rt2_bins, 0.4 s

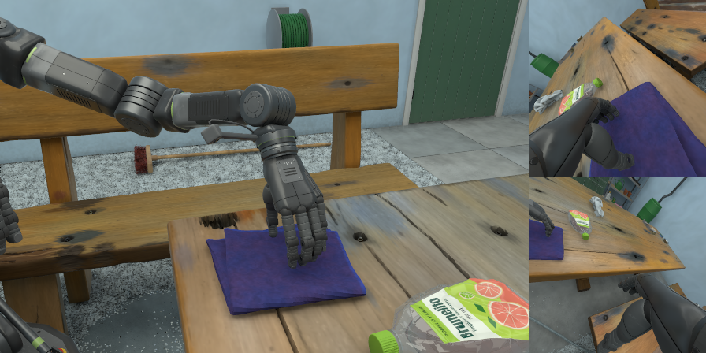R 557 -126 974, 0 0 -100, 100 0 0, 96, tips 15 -12 123, 21 106 124, 4 106 125, -13 107 122, -28 104 102. L 721 233 790, 0 0 -100, -79 62 0, 74, tips 15 -3 125, 21 -91 125, 4 -91 125, -12 -92 122, -28 -93 108. Camera 1006 -324 1209, -45 78 -43, 87 50 0

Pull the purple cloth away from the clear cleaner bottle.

0 128 128 128 128 128 128 0 128 128 128 128 128 128 128 128 128 128 128 128 128 128 128 128 127 112 128 128 130 58 128 128 128 128 128 128 128 128 128 128 128 128 128 128 128
